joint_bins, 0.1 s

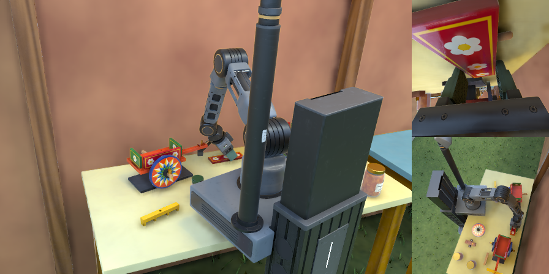R joints 13 53 105 -63 40 -34, 457 -202 776, -12 -57 -82, 98 -22 1, 47. Torso joints 507. Base. Camera -680 787 1585, 72 -54 -44, -59 -81 4

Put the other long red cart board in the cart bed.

128 122 131 131 131 131 99 128 128 128 128
